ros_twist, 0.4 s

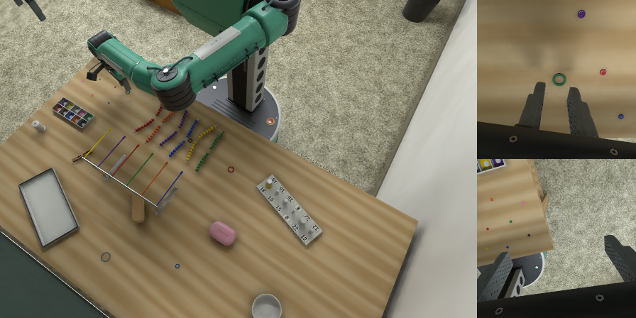R 480 -476 1079, 0 0 -100, 0 -100 0, 110. L 434 -189 844, 0 0 -100, -15 -99 0, 27. Base. Camera 766 602 1794, -33 -24 -91, -59 81 0

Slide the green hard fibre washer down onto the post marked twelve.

right_twist: {linear: {x: 0.000, y: 0.000, z: 0.000}, angular: {x: 0.00, y: 0.00, z: 0.00}}
right_gripper: {position: 0.110}
left_twist: {linear: {x: 0.005, y: -0.007, z: -0.065}, angular: {x: 0.00, y: 0.00, z: 0.00}}
left_gripper: {position: 0.027}
cmd_vel: {linear: {x: 0.000, y: 0.000}, angular: {z: 0.000}}
